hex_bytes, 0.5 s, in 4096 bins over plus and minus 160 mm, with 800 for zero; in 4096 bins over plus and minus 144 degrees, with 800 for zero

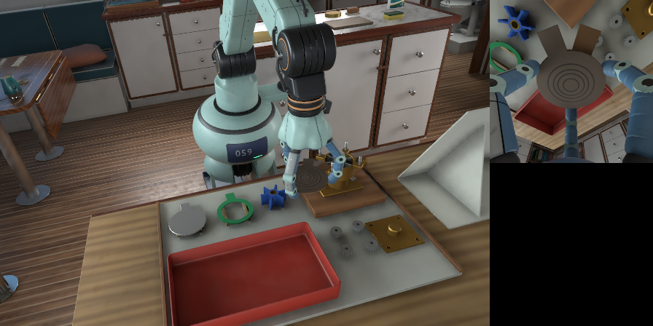R 82 428 557, 1 100 1, 45 0 -89, 83, tips 0 -52 147, 44 25 147, -40 23 146. Base. Camera 593, -5 56 82, 100 8 0

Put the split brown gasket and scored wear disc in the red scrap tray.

3B7A45A327FF7FF9FD85B800800800800800800800800800800800800
